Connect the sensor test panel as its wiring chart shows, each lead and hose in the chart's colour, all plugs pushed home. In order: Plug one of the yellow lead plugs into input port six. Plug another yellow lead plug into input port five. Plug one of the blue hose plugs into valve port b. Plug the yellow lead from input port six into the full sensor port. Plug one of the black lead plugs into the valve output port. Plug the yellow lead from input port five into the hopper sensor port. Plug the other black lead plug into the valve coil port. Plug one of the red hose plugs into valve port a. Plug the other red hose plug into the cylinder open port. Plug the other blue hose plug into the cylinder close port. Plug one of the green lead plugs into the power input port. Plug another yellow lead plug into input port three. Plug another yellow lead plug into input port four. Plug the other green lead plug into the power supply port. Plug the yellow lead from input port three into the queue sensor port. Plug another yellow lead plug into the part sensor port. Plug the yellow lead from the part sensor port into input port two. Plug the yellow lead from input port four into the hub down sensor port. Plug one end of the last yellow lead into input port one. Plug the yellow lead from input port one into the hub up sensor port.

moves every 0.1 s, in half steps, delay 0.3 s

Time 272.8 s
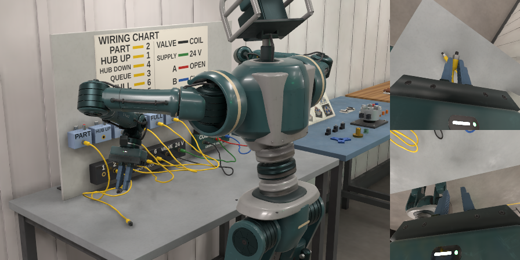C514 R557605741519597482568500574027e619564756 L443642645472588462419500558012e433561603

L515490562502588500500e504478521
L510492568502590500500e504476515
R500500500 L503496575500590500500e503482508
L494498582500590500500
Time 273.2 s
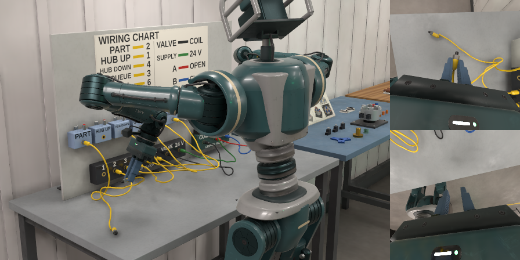C514 R557605741519597483568500574027e619564756 L447639655456588483464500593012e434557608

L479506594500590498500
L461512606500586498500
L439520607500568498500e497522506
L423528604500546498500
